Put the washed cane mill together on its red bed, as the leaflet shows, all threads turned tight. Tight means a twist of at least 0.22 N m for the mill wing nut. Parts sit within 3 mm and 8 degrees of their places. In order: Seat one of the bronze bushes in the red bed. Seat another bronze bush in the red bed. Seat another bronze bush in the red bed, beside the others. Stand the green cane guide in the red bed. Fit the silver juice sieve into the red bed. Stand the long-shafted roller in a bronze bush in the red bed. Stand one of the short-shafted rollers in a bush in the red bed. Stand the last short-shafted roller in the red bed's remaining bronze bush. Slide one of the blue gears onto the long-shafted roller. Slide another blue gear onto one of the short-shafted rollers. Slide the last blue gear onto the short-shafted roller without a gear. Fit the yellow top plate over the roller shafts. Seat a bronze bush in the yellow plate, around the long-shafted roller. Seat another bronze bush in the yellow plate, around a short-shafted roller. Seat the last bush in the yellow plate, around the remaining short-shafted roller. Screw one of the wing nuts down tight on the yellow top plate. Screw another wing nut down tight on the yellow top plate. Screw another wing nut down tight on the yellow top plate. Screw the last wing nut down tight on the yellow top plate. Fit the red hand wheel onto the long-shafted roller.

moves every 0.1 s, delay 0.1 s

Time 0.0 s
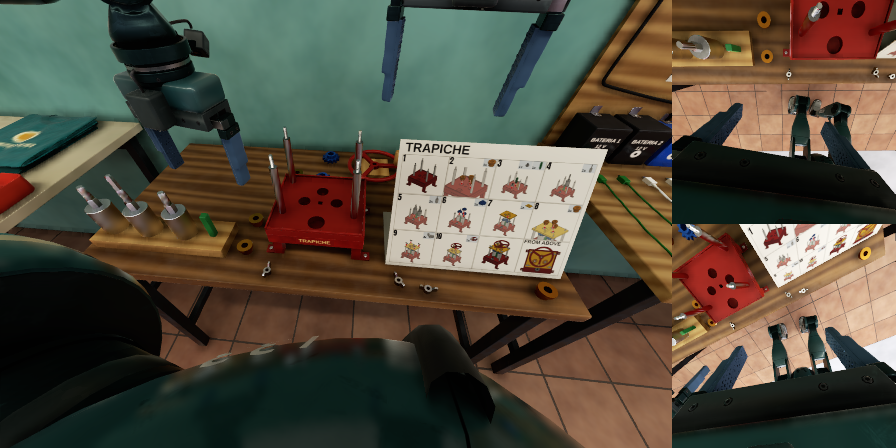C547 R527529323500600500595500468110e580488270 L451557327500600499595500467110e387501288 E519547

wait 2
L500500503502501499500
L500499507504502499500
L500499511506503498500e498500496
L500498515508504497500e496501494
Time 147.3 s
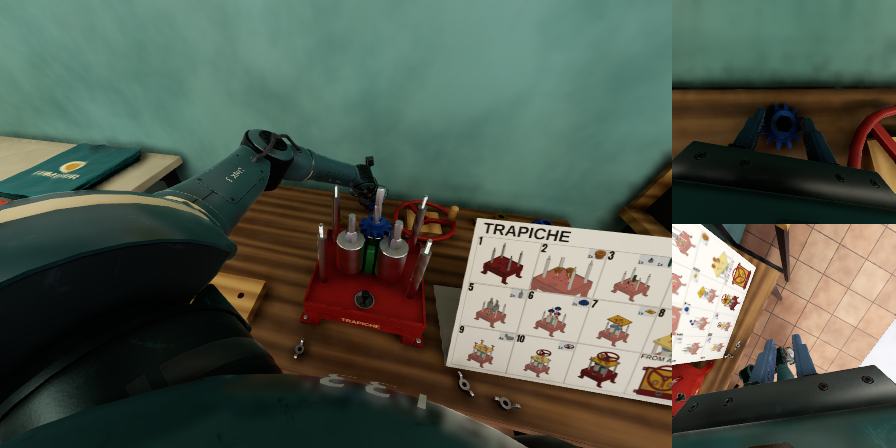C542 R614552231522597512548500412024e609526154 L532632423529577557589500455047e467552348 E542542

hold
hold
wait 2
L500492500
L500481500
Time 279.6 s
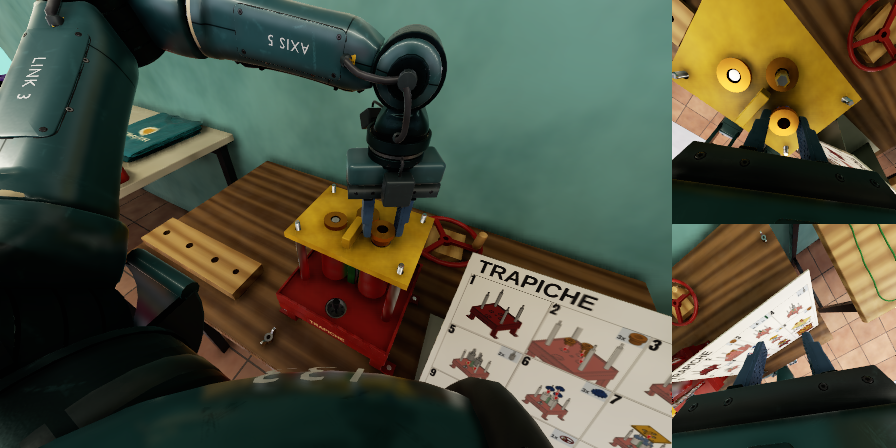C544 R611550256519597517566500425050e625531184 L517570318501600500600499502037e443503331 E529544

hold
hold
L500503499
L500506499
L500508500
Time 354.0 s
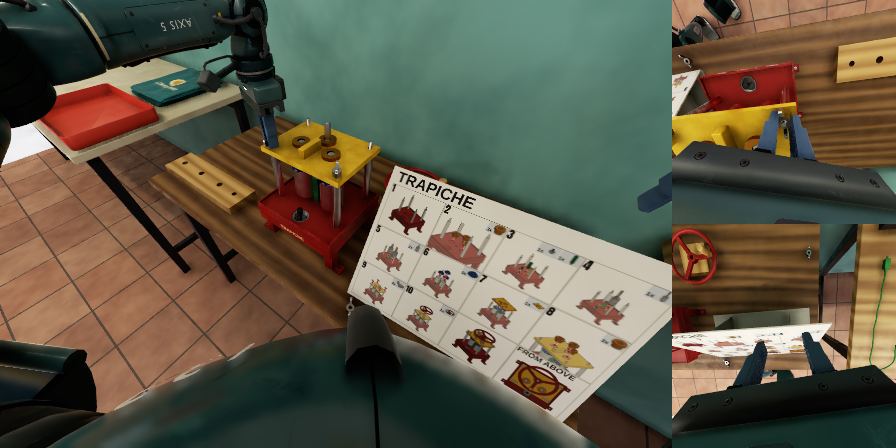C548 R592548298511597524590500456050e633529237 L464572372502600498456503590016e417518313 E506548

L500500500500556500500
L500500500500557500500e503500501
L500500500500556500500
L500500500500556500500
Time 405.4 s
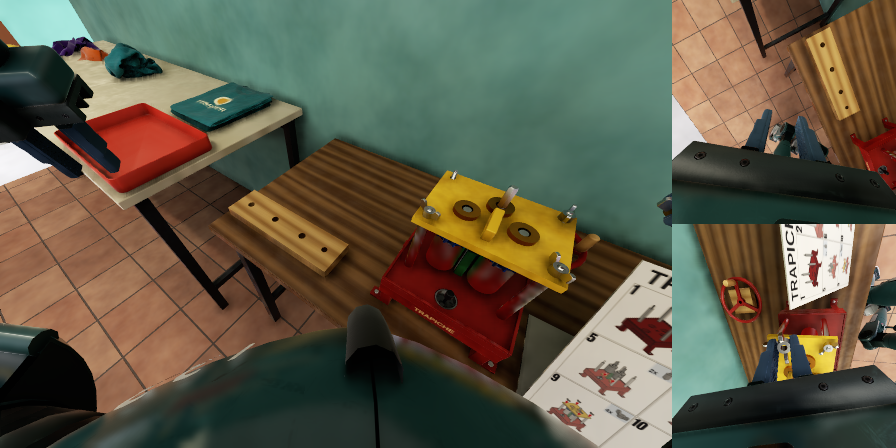C548 R592549299512597523454526415017e633524233 L422548316494597525597500524034e370528264 E506548

B504506500
hold
hold
hold
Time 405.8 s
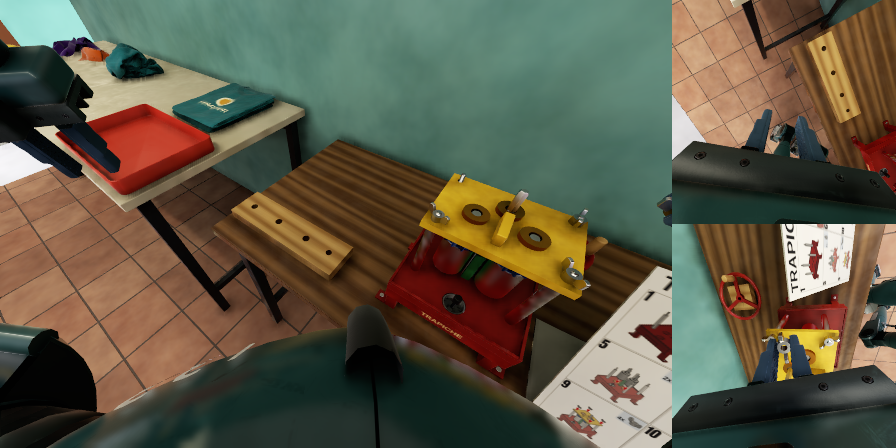C548 R592549299512597523454526415017e633524234 L422548316494597525597500524034e369528264 E506548

E492498
E468493
E435485
E405479
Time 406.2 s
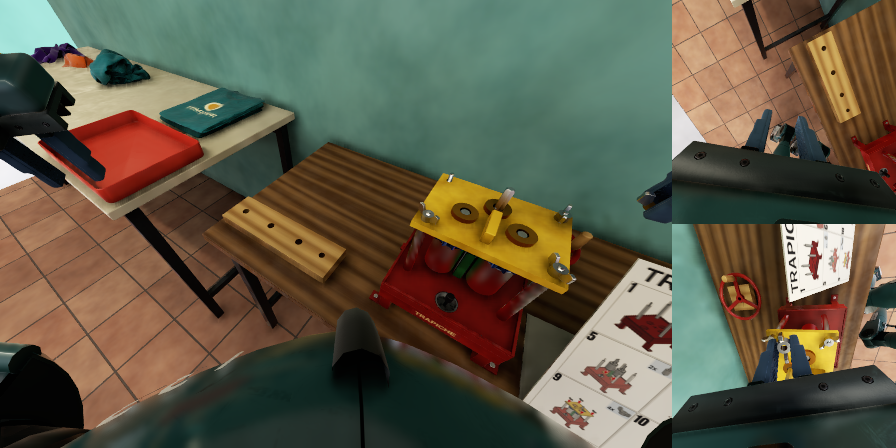C547 R587549305510597524460526412017e632524243 L416549311492597524595500531034e367528255 E502547

E388475
E390476
E412480
E445488
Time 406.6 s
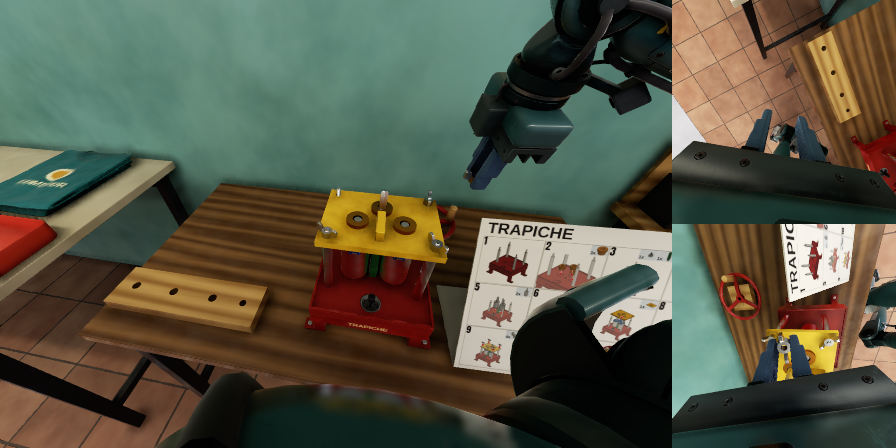C541 R546551335498597526503526403017e613526299 L389551265482597519572500569034e370530194 E476541

hold
hold
hold
hold
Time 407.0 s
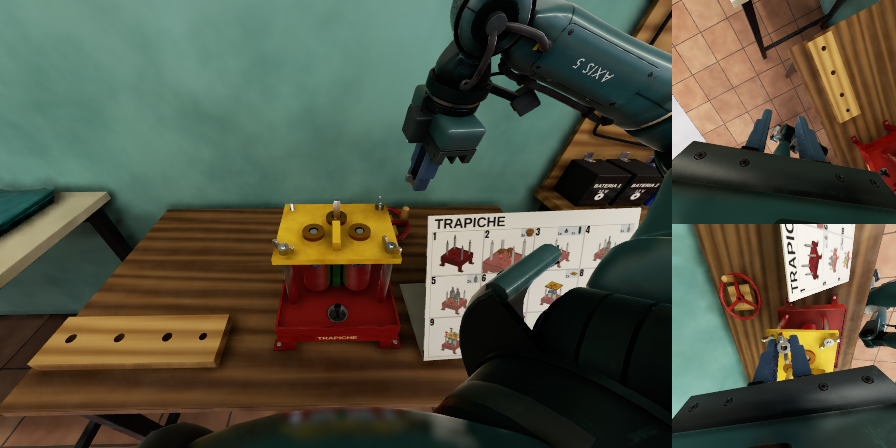C540 R531552340495597525516526405017e603527313 L386551250480597516562500579034e376530176 E468540

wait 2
R491501502499503500500
R481502504497506501500
R470503506496510501500
R461504508495514502500
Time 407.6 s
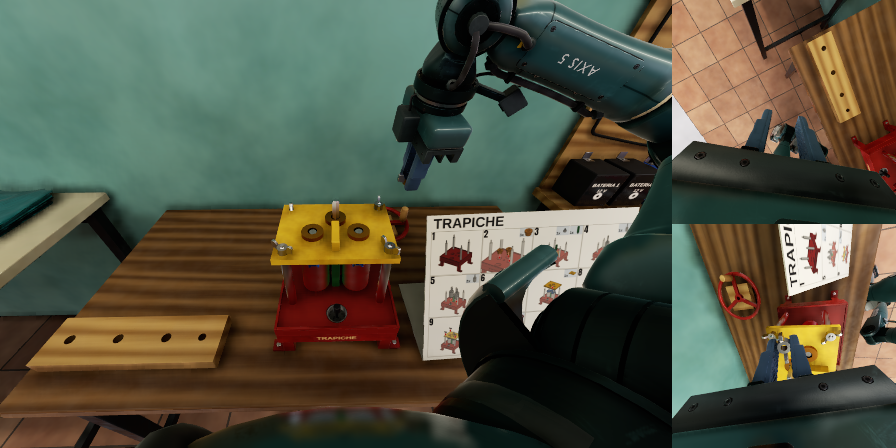C540 R527552341496597523512524404017e600523316 L386551250480597516562500579034e376530176 E468540

R453505509494516502500
R449505510493517502500e453469519
R447505510493518502500
R447505511493518502500
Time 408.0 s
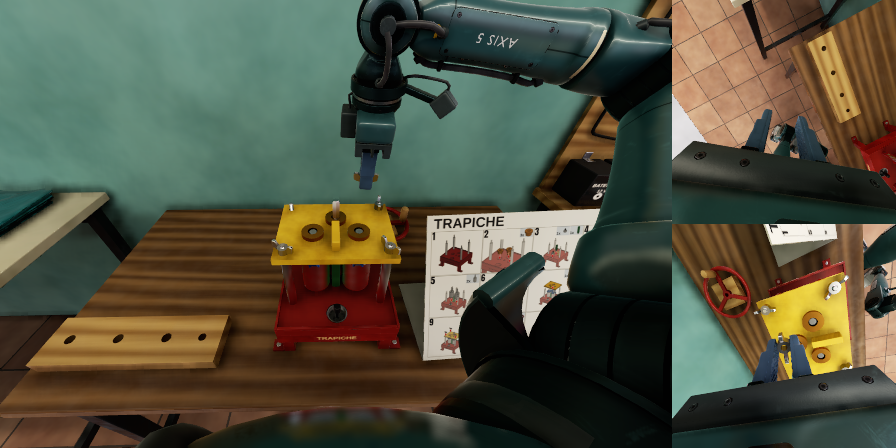C540 R508554344498599515489514402017e583510324 L386551250480597516562500579034e376530176 E468540

R449505511494517501500
R451504510494517501500
R458504508495514500500
R468505506496511500500
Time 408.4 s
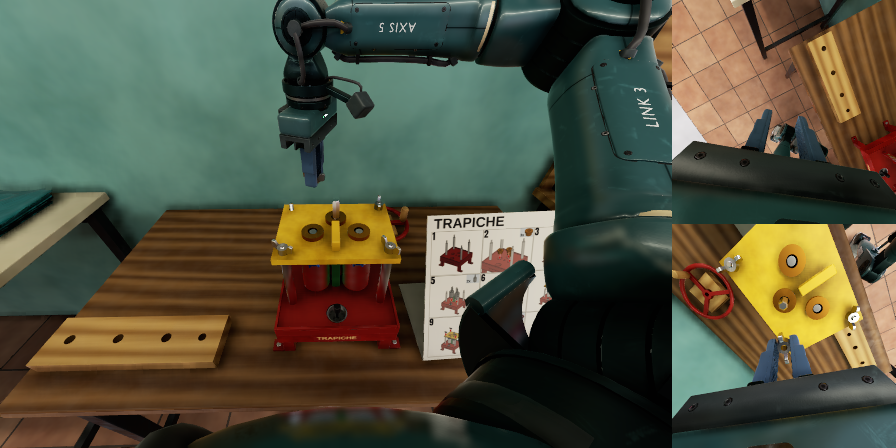C540 R486556348500600505464504407017e560504330 L386551250480597516562500579034e376530176 E468540

R480510504498507501500
R489515503499504501500
R496514501
R499509500e498500500
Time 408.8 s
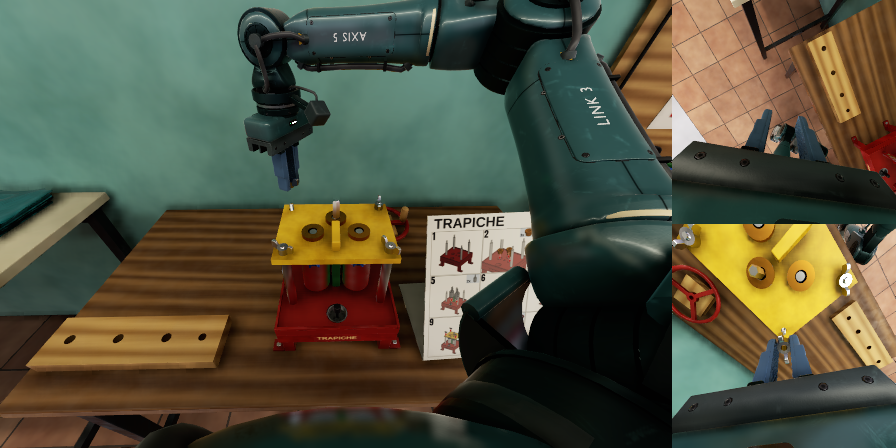C540 R476561350500600500453500412017e550505333 L386551250480597516562500579034e376530176 E468540

R500505500
hold
hold
hold
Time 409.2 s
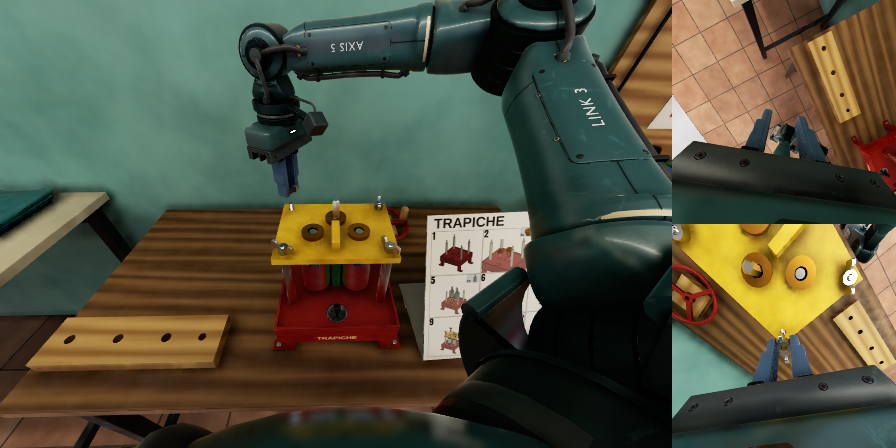C540 R476563350500600500453500412017e549505332 L386551250480597516562500579034e376530176 E468540

hold
R500506501
R500512502
R501515502
R501513501
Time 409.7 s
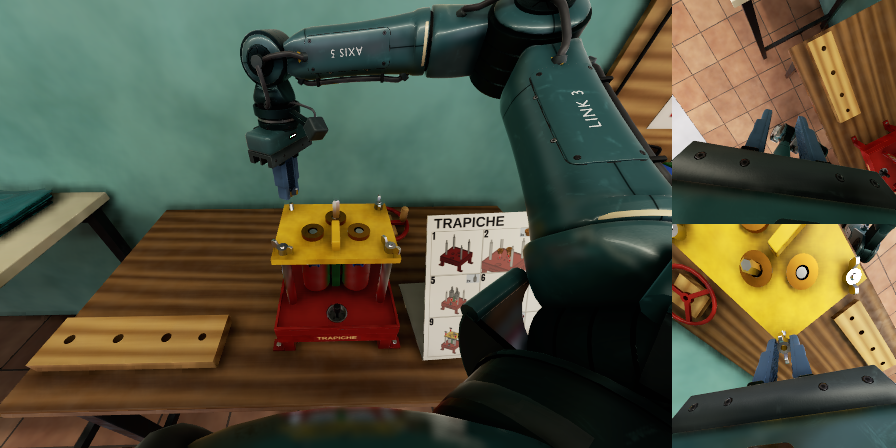C540 R475566351500600500453500412017e549506333 L386551250480597516562500579034e376530176 E468540

R500510500
R500507500
R500504500
hold
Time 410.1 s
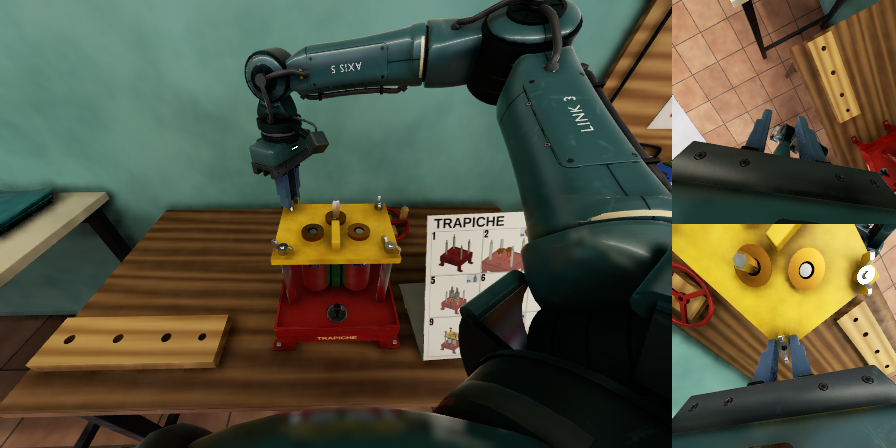C540 R476570351500600500453500412017e549508334 L386551250480597516562500579034e376530176 E468540

hold
hold
R500500500500478500500
R500501500500456500500
R500502500500447500500e501507503
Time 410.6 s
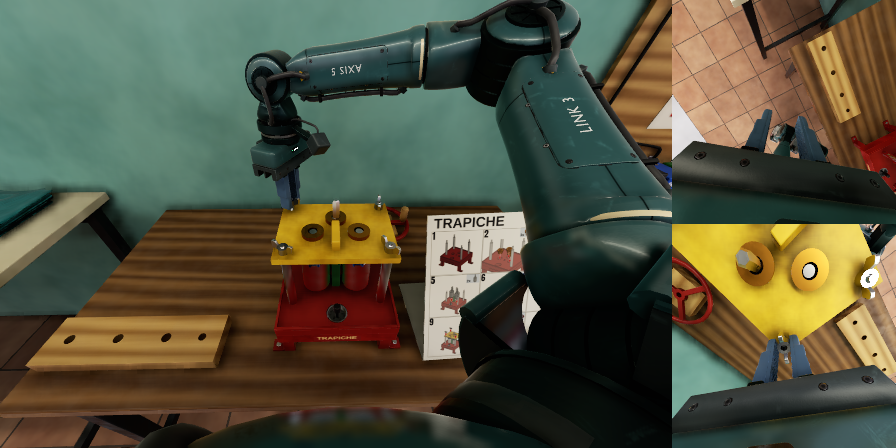C540 R476571351500600500464500407017e549509334 L386551250480597516562500579034e376530176 E468540

R500501500500447500500
R500500500500446500500
R500502500500446500500
R500502500500446500500e501507503
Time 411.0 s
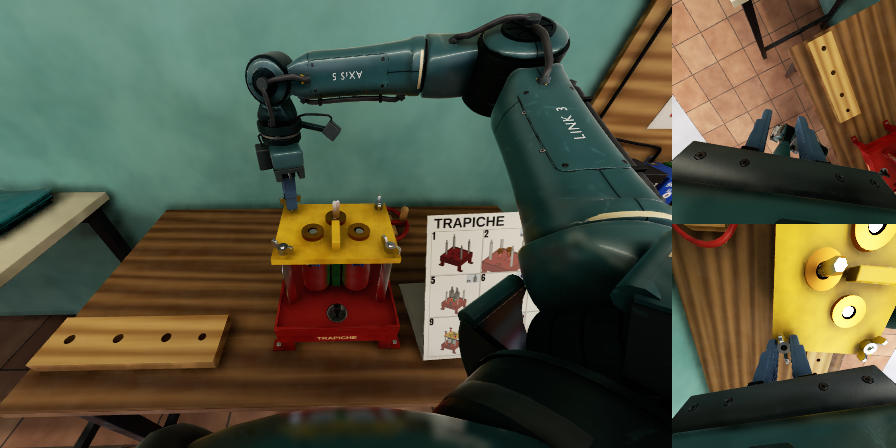C540 R476571351500600500542500409017e550512336 L386551250480597516562500579034e376530176 E468540

R500501500500447500500
R500501500500447500500
R500502500499450500500e500506502
R500503500500468500500
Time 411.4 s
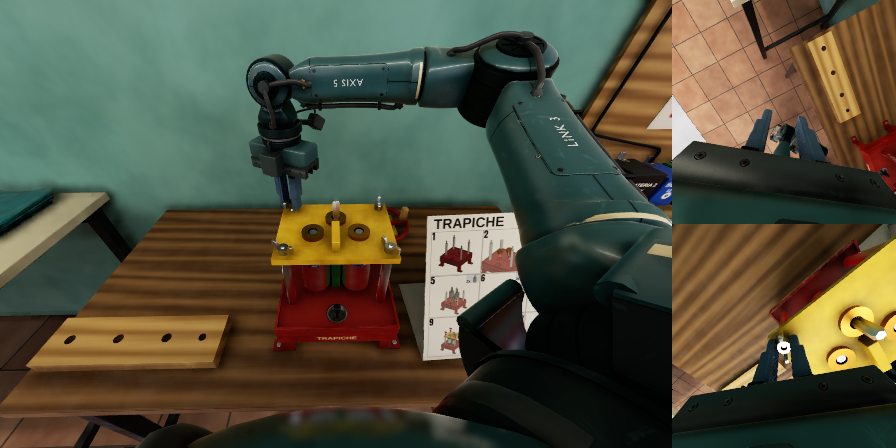C540 R476572351499600500594501467017e550516337 L386551250480597516562500579034e376531176 E468540

R500504500500492500500
R500503500500522500500
R500502500500544499500
R500502500500554499500e499492497
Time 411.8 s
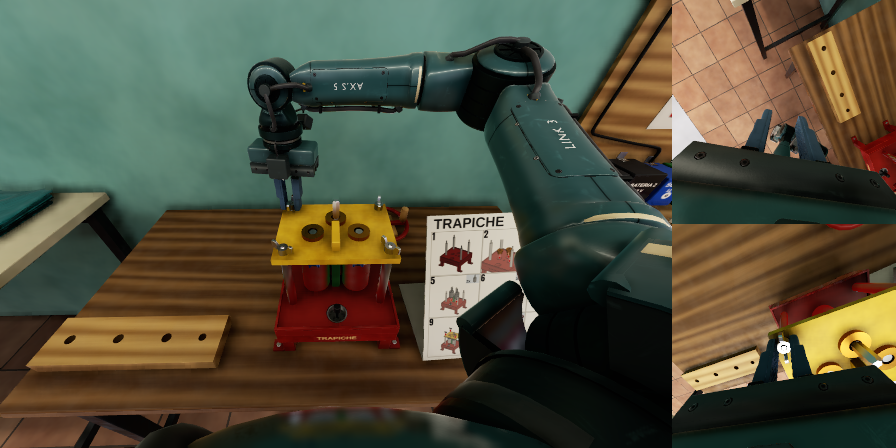C540 R476573351499600500598501480017e550517338 L386551250480597516562500579034e376531176 E468540

R500502500500557500500
R500502500500557500500
R500502500500556500500
R500502500500557500500e499490496
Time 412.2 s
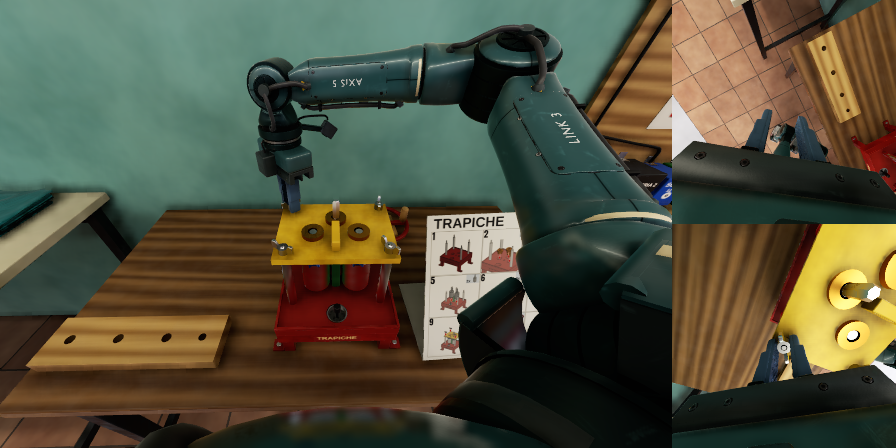C540 R476573351500600500554500416017e550514337 L386551250480597516562500579034e376531176 E468540

R500502500500557500500
R500502500500557499500
R500502500500557499500
R500502500501557500500
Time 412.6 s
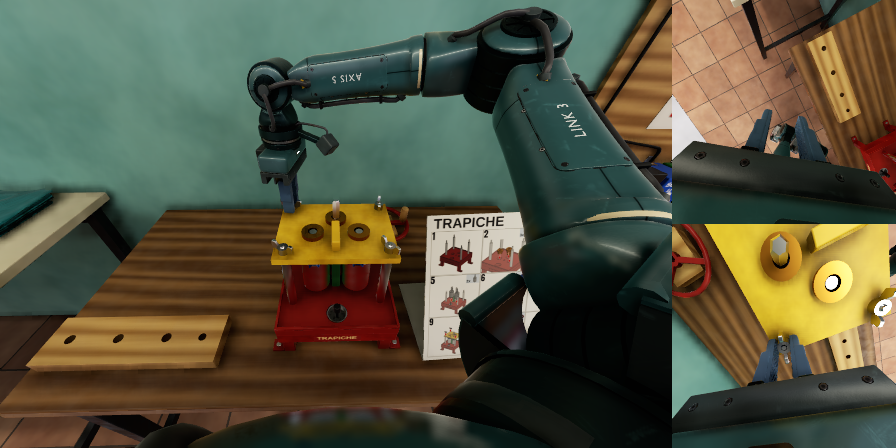C540 R476573351500600500474500404017e549510335 L386551250480597516562500579034e376531176 E468540

R500502500501557500500e497489495
R500501500500557500500
R500501500500557500500
R500501501500557500500
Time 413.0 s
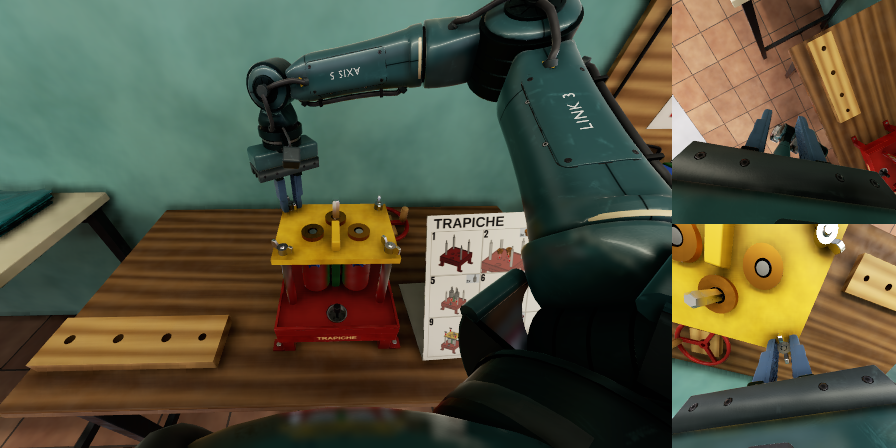C540 R476573351500600501411500455017e548506333 L386551250480597516562500579034e376531176 E468540

R500501500500556500500e498496498
R501501500500556499500
R501501500500556500500e500501501
R501501500500556500500
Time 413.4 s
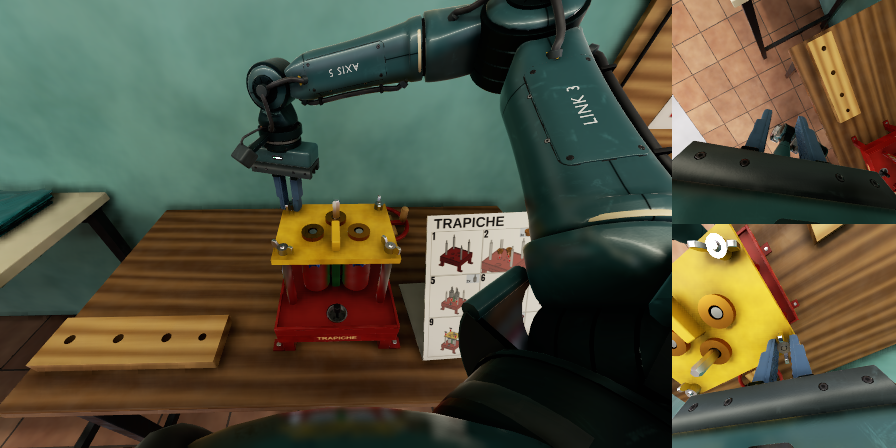C540 R476573351500600500407500536017e547504332 L386551250480597516562500579034e376530176 E468540

R501501500500556500500
R501501500500556499500
R501501500500553500500
R501501500500533500500
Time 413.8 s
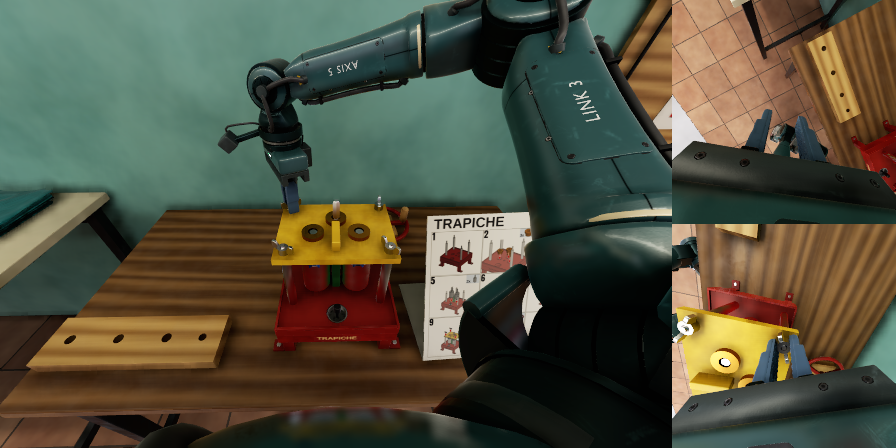C540 R476573351500600500464499593017e547502331 L386551250480597516562500579034e376531176 E468540

R501501500500512500500
hold
hold
R501501500499499499535
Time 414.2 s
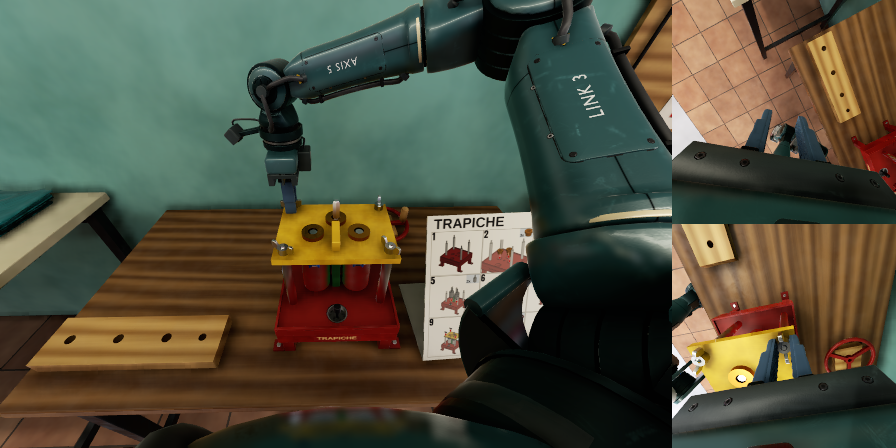C540 R476573351499600501493499600017e546500330 L386551250480597516562500579034e376531176 E468540

hold
hold
hold
hold
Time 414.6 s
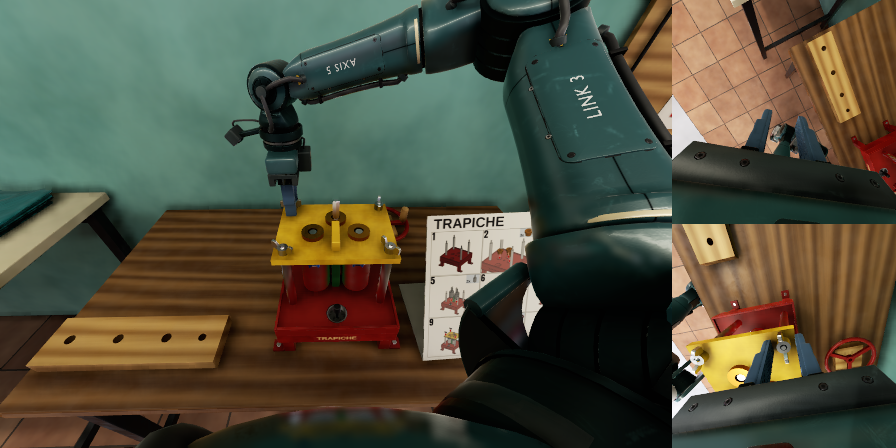C540 R476574351500600500493500600036e546501330 L386551250480597516562500579034e376531176 E468540

hold
R499500500501496500500
R499500500500477500500
R500500500500456500500
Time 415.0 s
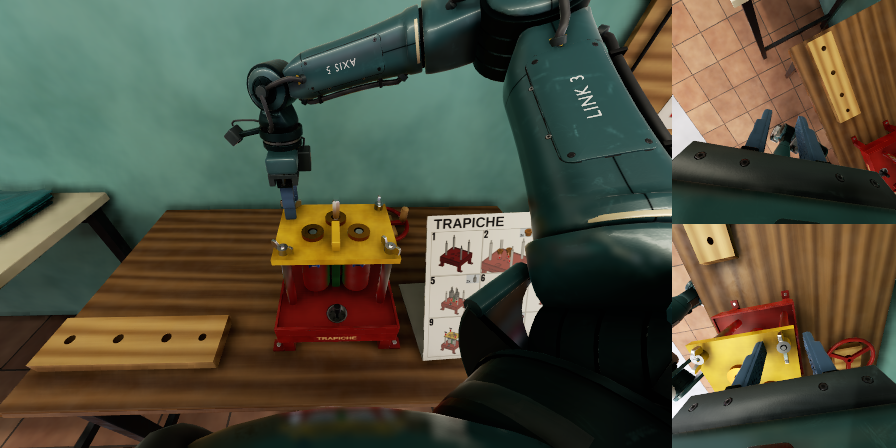C540 R476574351500600500490500600052e546501330 L386551250480597516562500579034e376531176 E468540

R501501501500446500500
R501500500500445500500
R500500500500445500500
R500500500500444500500e502508504
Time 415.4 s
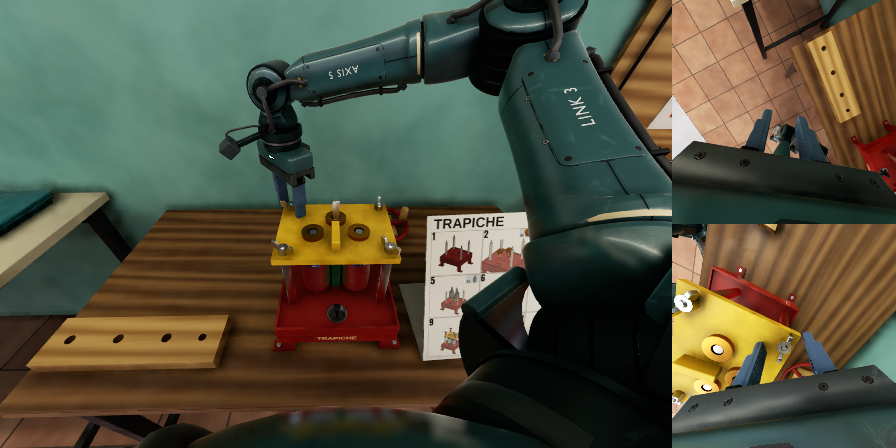C540 R476574351500600500427500568052e548505333 L386551250480597516562500579034e376531176 E468540

R500501500500444500500
R500501500499444500500
R500500500499444500500
R500500500500444500500e502507503
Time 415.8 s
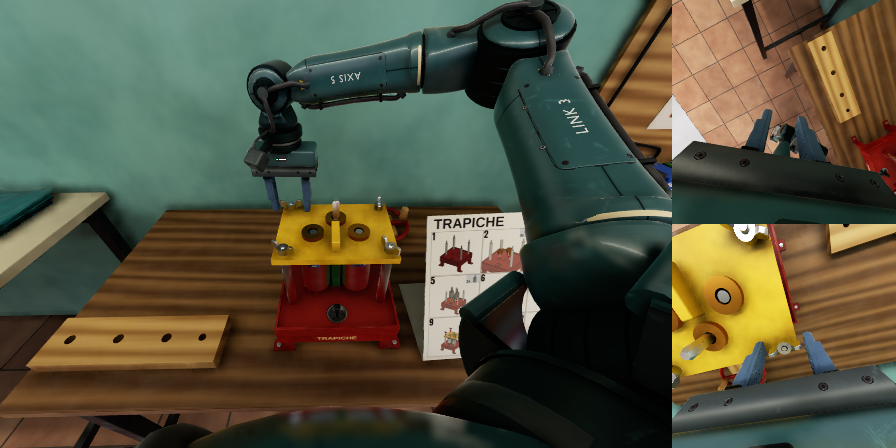C540 R476574351500600500400500492052e549510335 L386551250480597516562500579034e376531176 E468540

R500500500500444500500
R500500500500444500500
R499500500500444500500
R500501500500444500500e501506502
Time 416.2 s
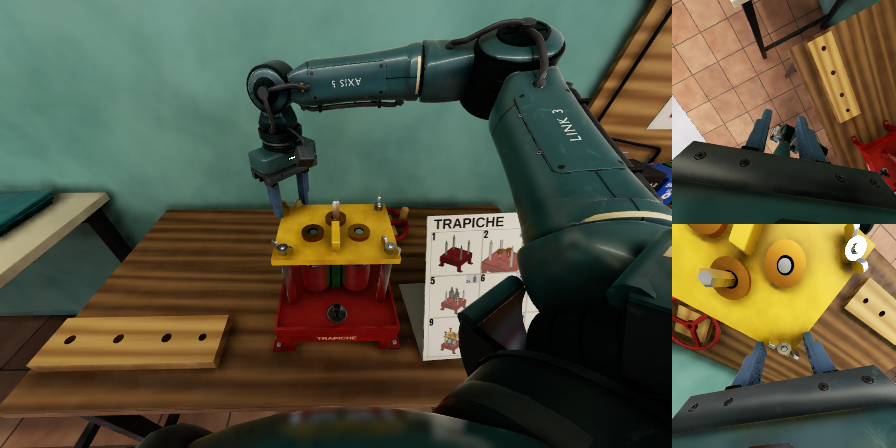C540 R476574351500600501439501421052e550513336 L386551250480597516562500579034e376531176 E468540

R500500500500444500500
R500500500499444500500
R500500500499444500500
R500500500500444500500e500506502
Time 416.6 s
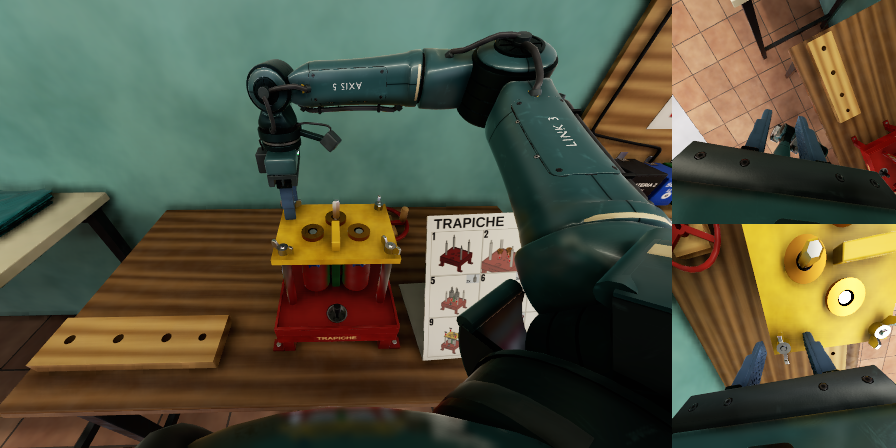C540 R476574351500600501518500402052e550516337 L386551250480597516562500579034e376531176 E468540

R500500499500445500500
R500500500500444500500
R500501500499444500500e501504501
R500500500499444500500
